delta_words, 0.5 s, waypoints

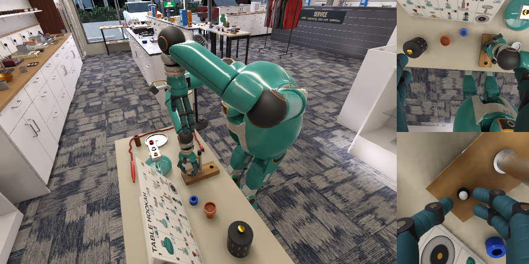R -83 760 704, -1 100 -1, 97 1 -26, 24, tips 0 -21 145, 12 20 147, -12 20 146. L -73 325 544, 0 100 0, -40 0 92, 126, tips 0 75 145, 12 -74 147, -12 -74 147. Base. Camera 818, -2 58 81, 100 4 0

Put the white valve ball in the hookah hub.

R down 9 tipaway 0 close 10t500505500i500496500m500495500 L up 1 tipaway 0 B499500500
